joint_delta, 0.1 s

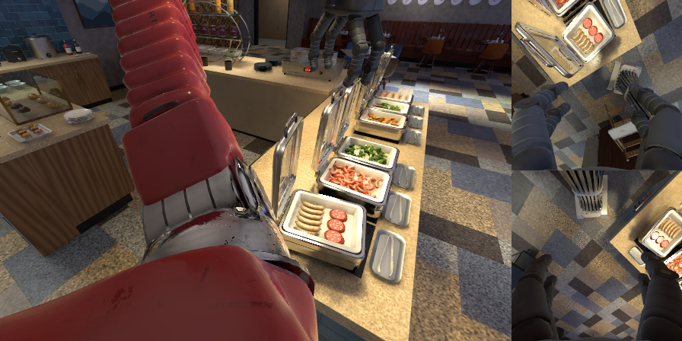R joints 128 4 -91 79 128 -98 -12, 392 71 710, 0 0 -100, 0 100 0, 126, tips 18 -74 147, 18 74 147, -18 74 147, -18 -74 147. L joints 22 128 -3 103 -53 102 -70, 284 508 727, 1 5 -100, 20 -98 -5, 89, tips 18 55 147, 18 -50 147, -18 -50 147, -18 50 147. Torso joints 696. Camera 29 84 835, 17 78 -60, 98 -21 0

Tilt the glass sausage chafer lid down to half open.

R500501500501500500500500 L519479433473436479494484t500492500i500511500m500511500r500489500
